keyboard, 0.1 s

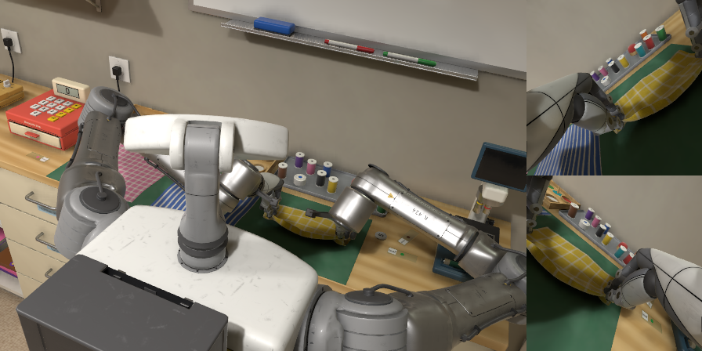R 256 798 934, 6 98 17, 30 -17 94, 0, tips 18 48 134, 26 55 136, 4 51 135, -12 51 131. L 77 799 1014, 9 98 16, -49 18 -85, 0, tips 17 -41 136, 25 -54 136, 5 -51 135, -11 -51 132. Base. Camera 851, 4 56 83, 100 -7 0

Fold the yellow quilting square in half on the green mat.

R> a3 f4 s6 k1 L> a3 f4 s6 k1 j1
